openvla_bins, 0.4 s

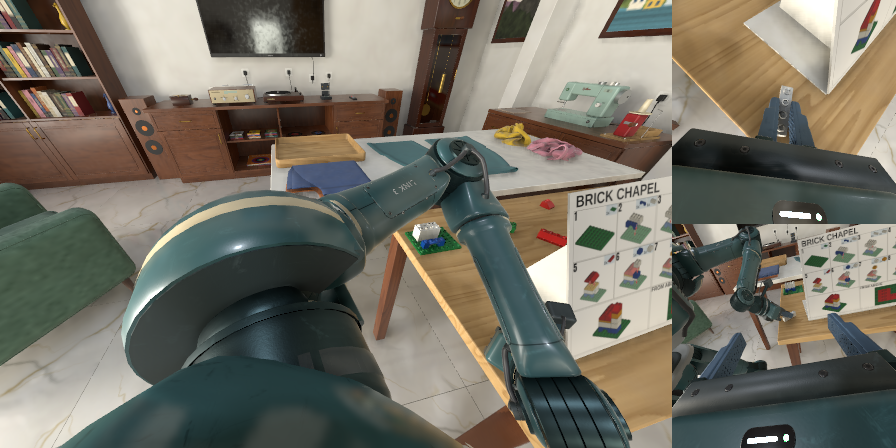R 416 265 20, -26 -42 87, 96 -19 20, 110. L 324 219 389, 50 19 84, 74 42 -53, 14. Base. Head 69 37. Camera 1202, 0 -80 -61

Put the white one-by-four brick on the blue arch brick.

128 128 128 128 128 128 255 122 78 122 129 142 140 1 128 128 128 128 128
